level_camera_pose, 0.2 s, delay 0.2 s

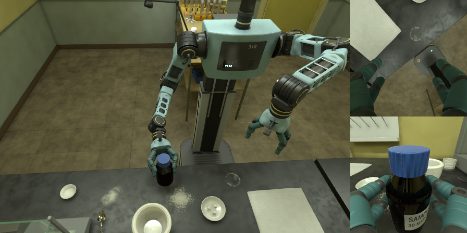R -26 731 423, 19 9 -98, -98 0 -19, 54, tips 20 -35 130, 19 35 131, -19 39 131, -19 -38 131. L 325 575 454, 0 100 0, -79 0 62, 89, tips 19 53 131, 19 -52 132, -19 -52 132, -19 52 132. Camera 826, 2 72 70, 100 -2 0
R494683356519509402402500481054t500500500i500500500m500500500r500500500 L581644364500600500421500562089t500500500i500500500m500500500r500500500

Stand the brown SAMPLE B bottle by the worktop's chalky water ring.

R522682357541509409409501459039t499531490i500453479m500448478r500549479 L582646364499600500440500580072t500494501i500507501m500507501r500493501
